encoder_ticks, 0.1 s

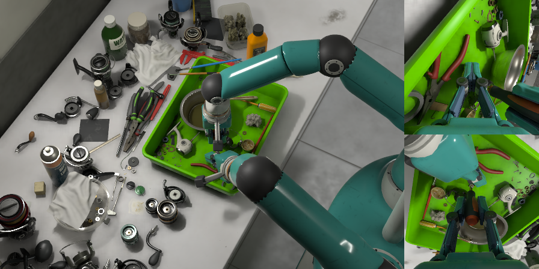R joints -19 55 75 -23 58 90, 567 -37 101, 0 0 -100, 84 54 0, 21. L joints -15 58 116 10 -38 -131, 572 -12 23, 68 -32 -66, 50 -46 73, 0. Torso joints 491. Camera 132 734 1658, 26 -42 -87, -87 -49 -3
1833,2674,2906,1790,2712,3067,21,1876,2709,3371,2167,1620,562,0,491

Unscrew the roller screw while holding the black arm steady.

1835,2676,2903,1790,2714,3366,0,1877,2716,3366,2171,1625,558,0,491
